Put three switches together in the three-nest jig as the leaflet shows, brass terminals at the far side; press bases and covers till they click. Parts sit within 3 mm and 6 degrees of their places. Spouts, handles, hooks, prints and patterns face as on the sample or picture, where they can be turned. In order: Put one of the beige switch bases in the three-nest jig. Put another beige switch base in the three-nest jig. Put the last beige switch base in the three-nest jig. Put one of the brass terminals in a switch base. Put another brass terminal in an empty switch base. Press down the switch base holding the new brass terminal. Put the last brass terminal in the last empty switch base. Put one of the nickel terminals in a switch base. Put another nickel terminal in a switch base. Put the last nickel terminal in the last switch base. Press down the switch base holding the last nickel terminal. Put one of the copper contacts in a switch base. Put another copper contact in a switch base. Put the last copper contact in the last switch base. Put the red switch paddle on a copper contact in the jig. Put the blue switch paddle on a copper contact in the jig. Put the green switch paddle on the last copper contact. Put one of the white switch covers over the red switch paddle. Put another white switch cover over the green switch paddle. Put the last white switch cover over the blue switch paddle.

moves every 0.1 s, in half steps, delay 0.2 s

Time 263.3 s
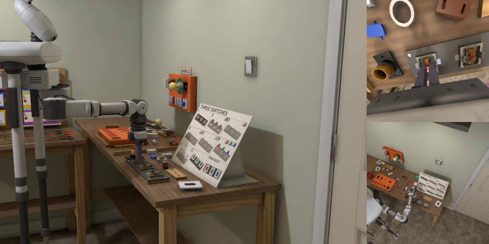C510 R454614677501600500539499408012e381552624

hold
R500488500
R500472502500498500500
R497458520500494500500
R490456552502486500500
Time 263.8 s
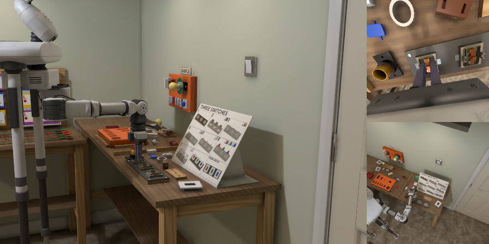C510 R454611677501600500540499408012e381550624

R488464580500478500500
R483480598500472500500
R483494606500468500500
R483500608500466500500
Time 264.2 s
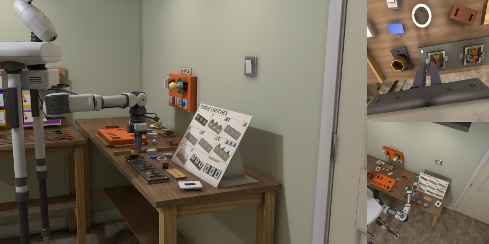C510 R453604689501600500549499413012e388546627

R483500608500464500500
R483500606500462500500e577504546
R483500606502462500500
R483500606502464500500
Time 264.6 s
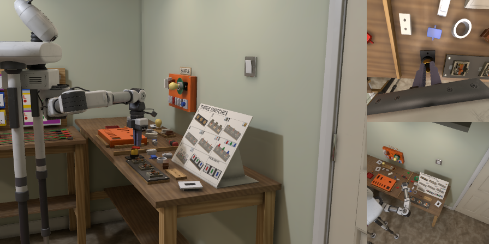C510 R449604713501600500572499430012e403545635

R481500607500466500500
R481500607500468500500
R483500604500470500500
R485502596500476500500
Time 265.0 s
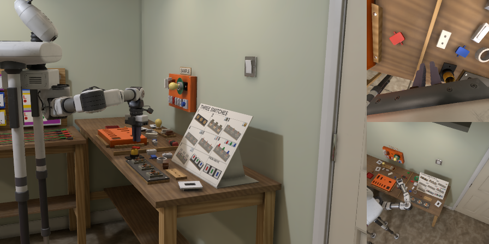C510 R446604733501600500585499448012e420545649

R488504578500482500500
R490508556
R495506532502496500500
hold
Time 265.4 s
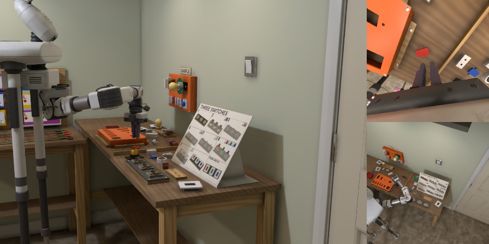C510 R443605751501600500593499462012e430544663

hold
hold
hold
hold
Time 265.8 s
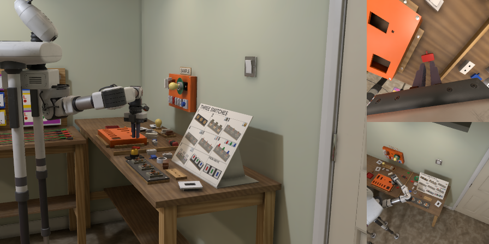C510 R443605753501600500593499463012e431544664

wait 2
R500512500500500500537
R500522500
R500528502
R500528500
R500528500
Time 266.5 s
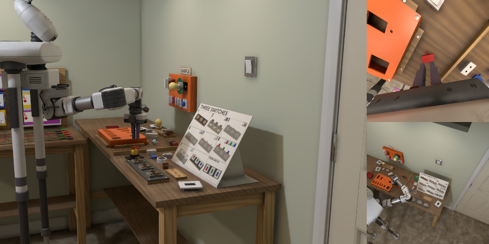C510 R443608753501600501593499463012e431546664

R500528500
R502528500
R500528500
R500528500
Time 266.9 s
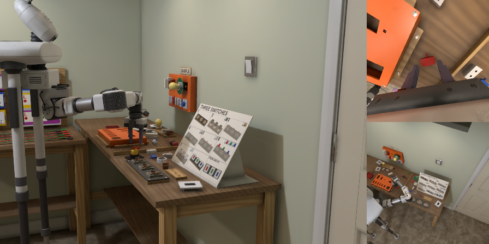C510 R443614754501600501593499463049e432549664

R500524500
R500514500
hold
hold
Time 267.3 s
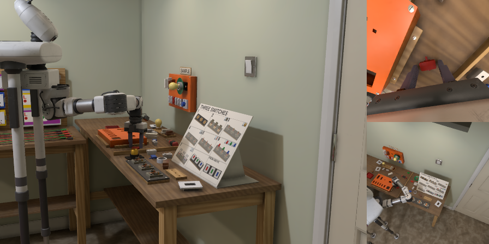C510 R443619753501600501593499463049e432551664

hold
hold
R500500500500500500486
hold
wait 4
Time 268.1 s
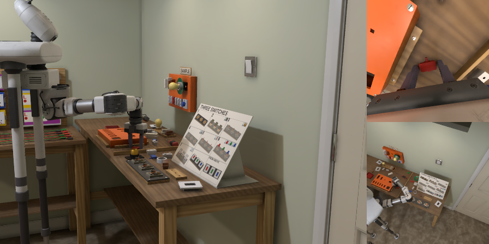C510 R443619753501600501593499463039e432551664

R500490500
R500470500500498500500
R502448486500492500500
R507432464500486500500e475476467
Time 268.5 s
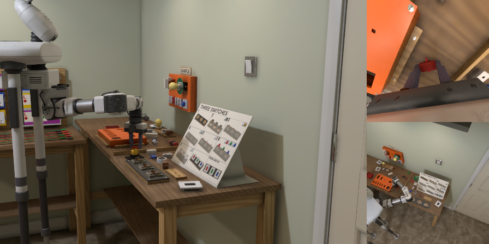C510 R443617754501600501593499463039e432550664

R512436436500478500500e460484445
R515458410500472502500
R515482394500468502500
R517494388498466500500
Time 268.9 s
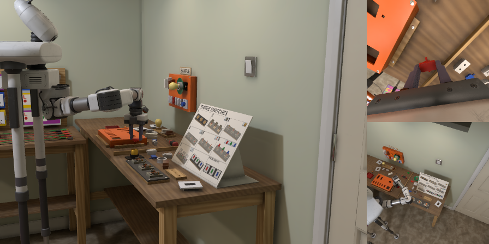C510 R445605739501600501598500480039e424546654

R517500390498464500500
R517502388498464500500
R517502388500464500500
R519500389500464500500
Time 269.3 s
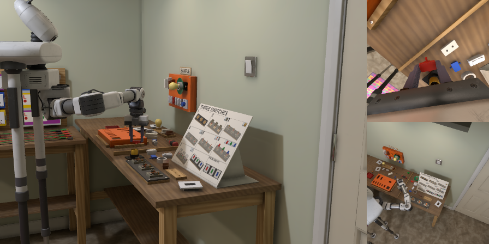C510 R448605719501600500600499501039e408549638

R519500391500464500500
R519500391500466500500
R517502392500470500500
R515502396498474500500e443518474
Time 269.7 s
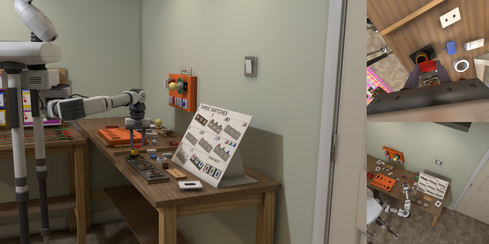C510 R451605696501600501597499526039e392553628

R513504414498482500500
R510508440498490500500
R505508466500496500500
R502504486500498500500
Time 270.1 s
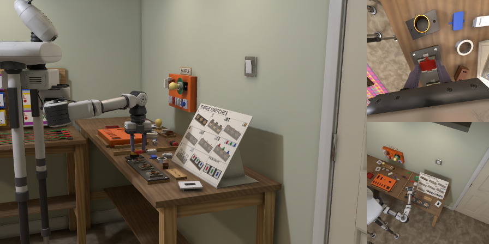C510 R454605679501600500592500539039e382556624

hold
hold
hold
hold
hold
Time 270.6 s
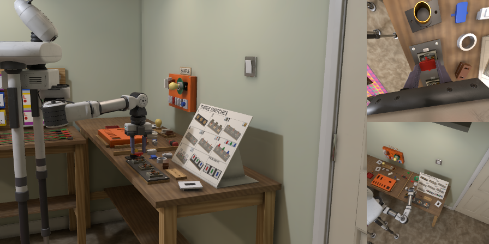C510 R454606677501600500592500540039e382557623

hold
R502508500
R502516500
R500520500
R500516502
R500510502
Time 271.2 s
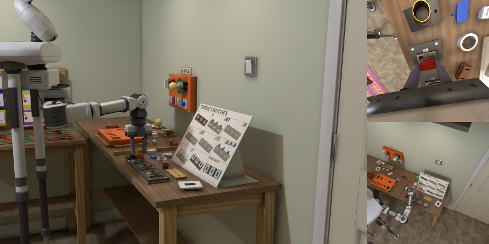C510 R454609677500600500592500540039e382558623

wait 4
R500500500500500500510
hold
hold
hold
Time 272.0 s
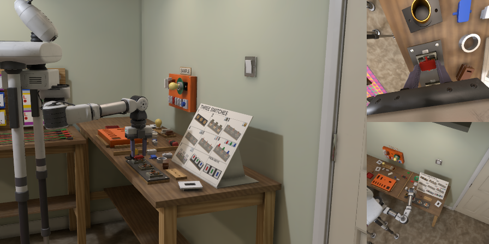C510 R454610677501600500592499539039e382558623

hold
hold
R502492502
R504478508
R513470528500502500500
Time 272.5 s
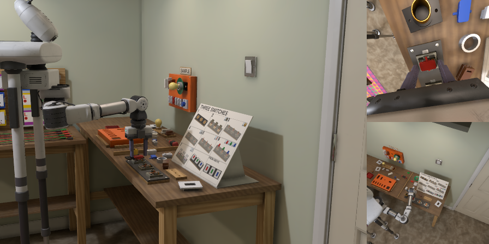C510 R454610677501600500592500539049e382558624

R526474559500506500500
R535486583500510500500
R539496595500512500500
R539500595500512500500
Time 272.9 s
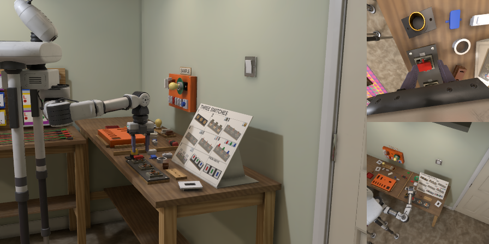C510 R458604685501600500593499537049e392555628

R539502591500510498500
R532504575500508498500
R522506553
R513506528500502500500
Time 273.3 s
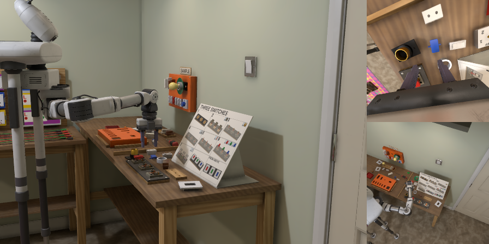C510 R466604704501600500596499530049e408553637

hold
hold
R500500500
hold
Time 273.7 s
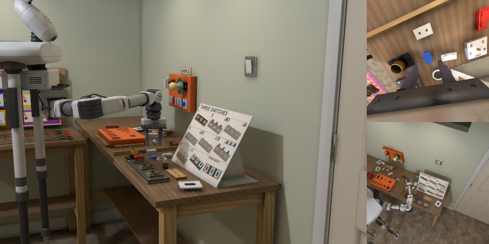C510 R469605709501600500596499528049e411553640

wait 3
R500514500500500500484
R500528500
R500538500500498500500
R500538500
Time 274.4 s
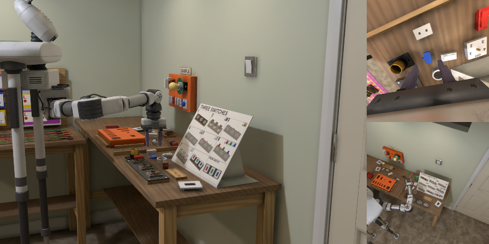C510 R469607709501600500596499528049e411554640

R500538500
R500538500
R500532502
R500524500
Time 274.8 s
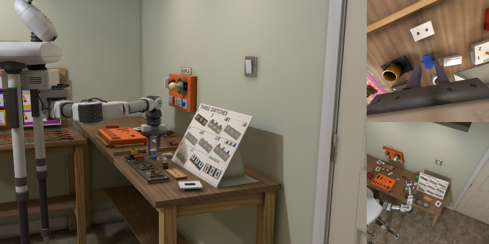C510 R469615709501600500596499529033e412558639

R500514500
hold
hold
hold
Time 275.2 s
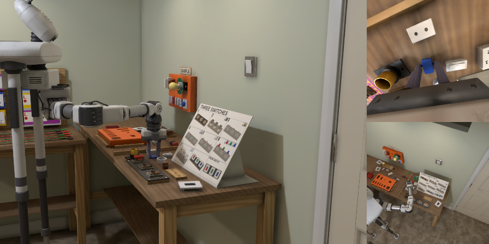C510 R469619709501600500596499529033e412560639

hold
R500500500500500500486
hold
hold
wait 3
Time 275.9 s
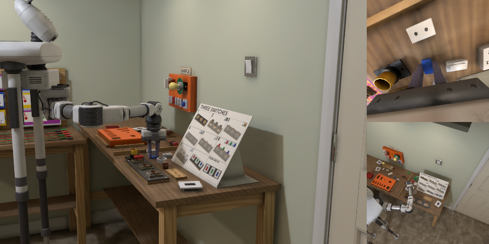C510 R469619709501600500596499529023e412560639

R500488500e500502500
R500468498500502500500
R501446484500512500500
R503432460500528500500
R506438432500542500500
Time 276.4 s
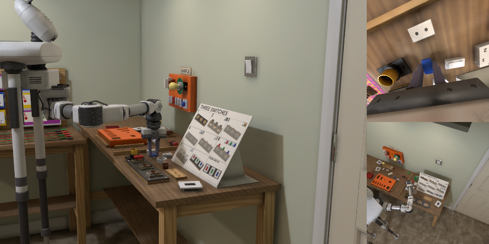C510 R469614708501600500597499526023e411558639

R509462406500550500500
R509484390500558500500
R510496382500564502500
R510500382500566502500
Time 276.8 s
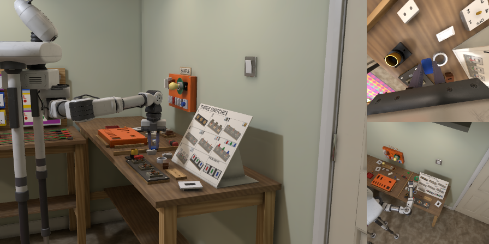C510 R470605691501600500600499492023e401553632

R512500382498568500500
R512500382498568500500
R510500382500566500500e463502483
R510502382500564500500e466506485
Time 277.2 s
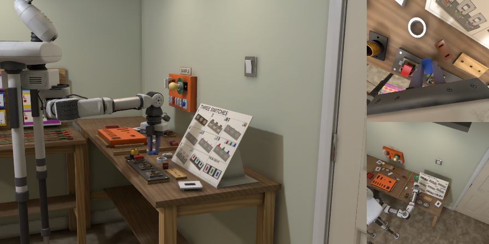C510 R472604663500600500581500442023e391552627

R510502384498562500500e474504489
R509502388498554500500
R509502394498546500500
R509504412498532500500
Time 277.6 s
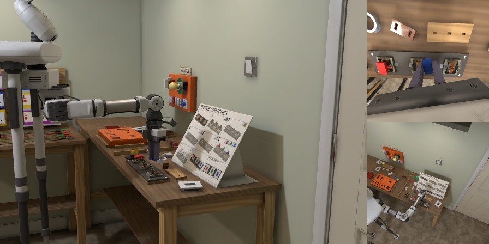C510 R473605643500600500554500416023e385553625

R506506438498518500500
R503506464500508498500
hold
hold
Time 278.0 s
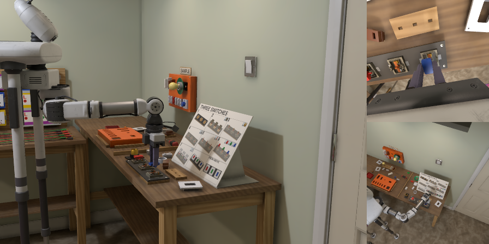C510 R474606629501600500540499408023e384553625

hold
hold
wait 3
R502510500
R502518500498500502500
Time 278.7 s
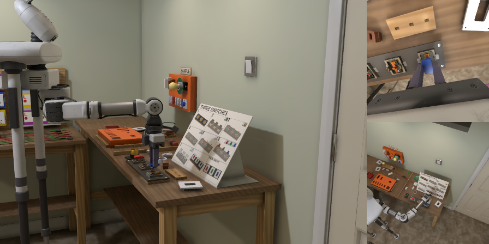C510 R474606628501600500540499408023e384553625

R502520500
R502516500
R500512500
R500510500
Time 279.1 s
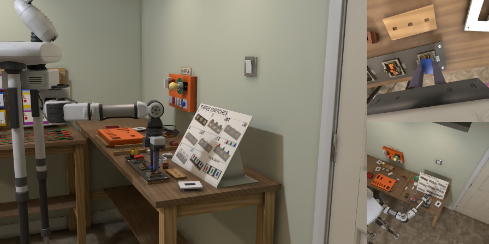C510 R475609628500600499540499408023e385555625

R500506500
hold
hold
R500500500
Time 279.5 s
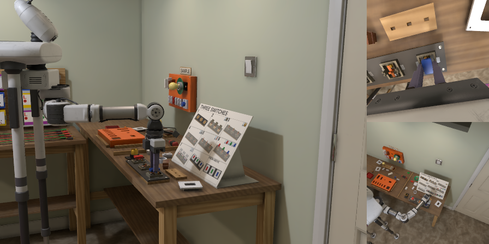C510 R475610628500600499540499408023e385555625

hold
hold
R500500500500500500510
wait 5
R498492502502498500500
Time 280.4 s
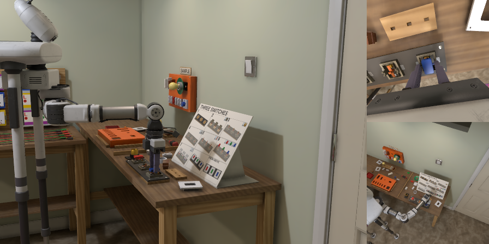C510 R475610628500600499540499408033e385555625

R494476504502496500500
R488468510500482500500
R479474517500460500500
R475484523500442500500
